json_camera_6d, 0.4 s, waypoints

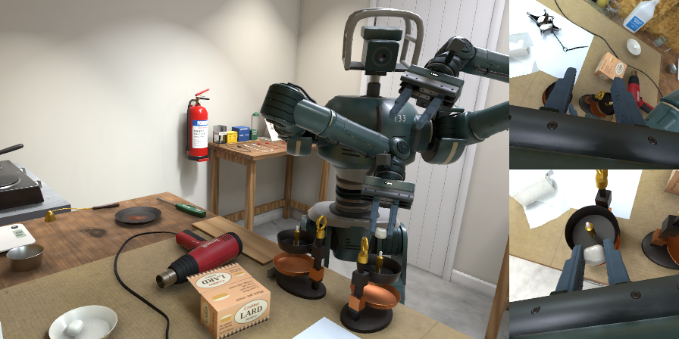R 277 134 817, -29 84 -46, -94 -15 32, 25. L 302 -104 737, -63 69 -35, -75 -43 50, 45. Base. Camera 1394, 5 -97 -25
{"right": {"position": [0.277, 0.134, 0.817], "rotation": [-0.202, -0.519, -0.830, -0.935, -0.150, 0.321], "gripper": 0.025}, "left": {"position": [0.302, -0.104, 0.737], "rotation": [-0.197, -0.579, -0.791, -0.753, -0.427, 0.500], "gripper": 0.045}, "base": [0.000, 0.000, 0.000]}

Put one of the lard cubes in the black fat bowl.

{"right": {"position": [0.257, 0.150, 0.754], "rotation": [-0.209, -0.522, -0.827, -0.935, -0.142, 0.325], "gripper": 0.024}, "left": {"position": [0.301, -0.104, 0.737], "rotation": [-0.197, -0.579, -0.791, -0.753, -0.427, 0.500], "gripper": 0.045}, "base": [0.000, 0.000, 0.000]}
